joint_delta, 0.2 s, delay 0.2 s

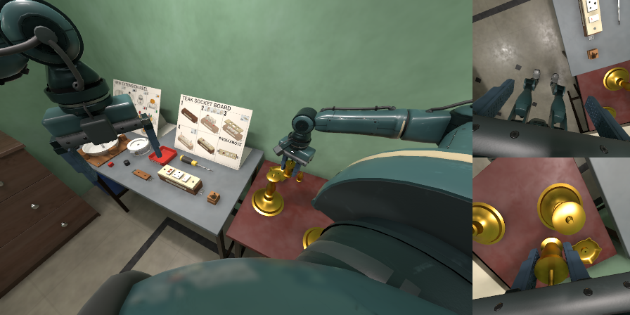R joints 46 91 -62 114 84 -75 -77, 337 -436 224, 0 0 -100, 98 20 0, 37. L joints 107 17 -86 94 -73 98 -102, 416 14 442, 0 0 -100, 0 -100 0, 110. Torso joints 479. Base. Camera 99 -45 672, 61 -40 -68, -54 -84 0

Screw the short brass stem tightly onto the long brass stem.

R573418490501483423487487 L499501499503499498501500 T502 B500500500
